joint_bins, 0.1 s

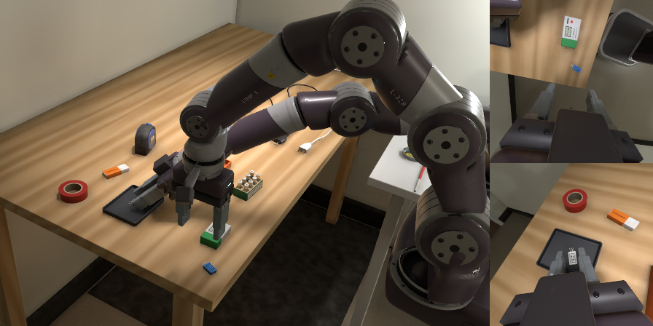R joints -33 87 -10 45 23 12 -26, 668 221 22, 57 46 -68, 63 -78 0, 28. L joints 17 21 19 97 3 44 -100, 440 297 128, -1 -4 -100, -99 -17 1, 62. Torso joints 655. Camera 16 866 731, 44 -71 -55, -81 -58 11

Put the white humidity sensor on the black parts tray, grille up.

128 117 131 140 136 125 120 76 128 128 128 128 128 128 128 168 128
